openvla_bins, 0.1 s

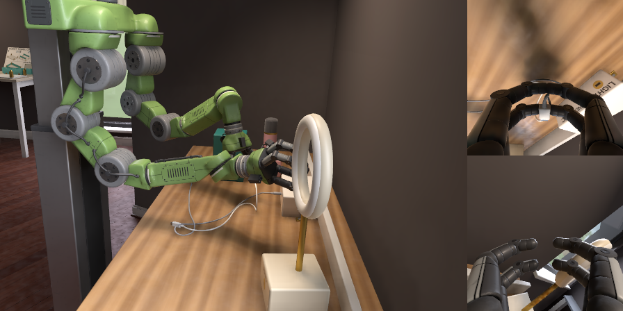R 167 24 900, 81 -3 -59, -45 -69 -57, 21, tips 18 -18 130, 18 19 131, -18 18 130, -18 -18 131. L 30 70 1255, 19 97 18, 85 -25 47, 0, tips 19 6 130, 18 -3 130, -18 -13 130, -18 13 129. Base. Camera 1292, 4 -95 -30

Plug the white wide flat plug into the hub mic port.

128 128 128 128 128 128 42 128 128 128 128 128 128 128 128 128 128 128 128 130 128 128 123 101 123 1 128 128 128 128 128 128 128 128 128 128 128 128 128 128 128
